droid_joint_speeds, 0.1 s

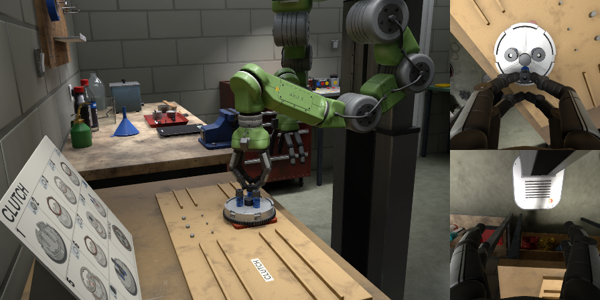R joints -48 -53 23 145 117 152 75, 149 -121 56, 0 0 -100, 0 100 0, 126, tips 18 -74 147, 18 74 147, -18 74 147, -18 -74 147. L joints -8 -37 81 70 64 -152 -147, 413 149 90, 0 0 -100, 79 -62 0, 14, tips 19 14 146, 18 -16 146, -18 -6 143, -18 7 143. Torso joints 732. Base. Camera 819 993 430, -36 -90 -26, -92 38 -4

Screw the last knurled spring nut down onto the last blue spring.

[0.00, 0.00, -0.02, 0.02, 0.01, -0.01, 0.02, 0.00, 0.000, 0.000, 0.000, 0.000, 0.000, 0.000, 0.000, 0.000, 0.000, 0.000, 0.000, 0.000, 0.04, 0.02, -0.13, 0.18, 0.18, -0.20, -0.83, 1.00, 0.005, 0.035, 0.017, 0.000, -0.052, 0.019, 0.000, -0.021, 0.012, 0.000, 0.009, 0.009, 0.000, 0.000, 0.000, 0.00]
